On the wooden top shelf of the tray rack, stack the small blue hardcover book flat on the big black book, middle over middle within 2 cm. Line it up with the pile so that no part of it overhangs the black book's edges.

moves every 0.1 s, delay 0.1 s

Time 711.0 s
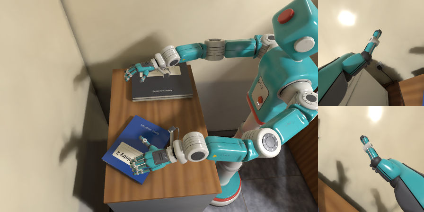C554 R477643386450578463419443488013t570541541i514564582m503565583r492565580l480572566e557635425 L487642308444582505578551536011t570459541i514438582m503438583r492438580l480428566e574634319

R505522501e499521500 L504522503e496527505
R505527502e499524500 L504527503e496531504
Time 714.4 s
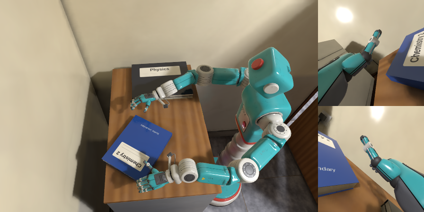C554 R477687386450578463419443488013t570541541i514564582m503565583r492565580l480572566e555678431 L488687308443582505578551536011t570459541i514438582m503438583r492438580l480428566e575679315

Re499501496 Le498490503
hold
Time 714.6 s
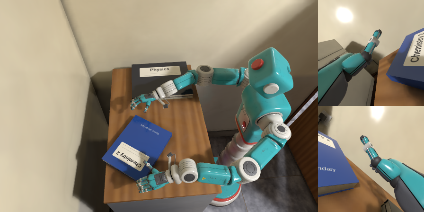C554 R477688386450578463419443488013t570541541i514564582m503565583r492565580l480572566e555678431 L488687308443582505578551536011t570459541i514438582m503438583r492438580l480428566e575677315

hold
hold
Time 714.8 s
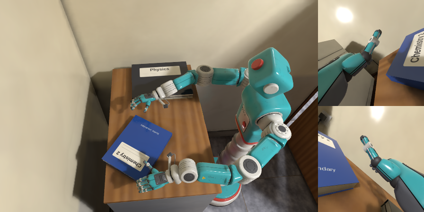C554 R477687386450578463419443488013t570541541i514564582m503565583r492565580l480572566e555678431 L487687308443582505578551536011t570459541i514438582m503438583r492438580l480428566e576675314

R502508501 L501508503
R501517502 L499517504
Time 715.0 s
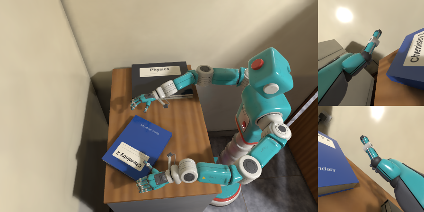C554 R477688386450578463419443488013t570541541i514564582m503565583r492565580l480572566e555678431 L487687308443582505578551536011t570459541i514438582m503438583r492438580l480428566e576675314

R499524502 L497524505
R499526501 L496526505
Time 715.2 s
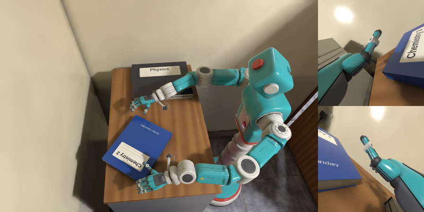C554 R476692386450578463419443488013t570541541i514564582m503565583r492565580l480572566e554680430 L486692308444582505578551536011t570459541i514438582m503438583r492438580l480428566e575676315

R500525500 L496525506
R501521499 L497521507
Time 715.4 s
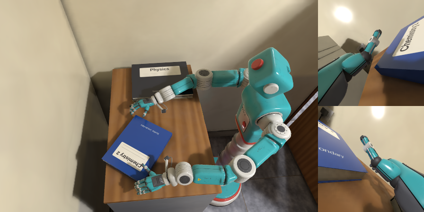C554 R475698386450578463419443488013t570541541i514564582m503565583r492565580l480572566e554682428 L485697309444582505578551536011t570459541i514438582m503438583r492438580l480428566e573679317

R506513496500500499500 L499512510
R512505494 L501504513499500501500
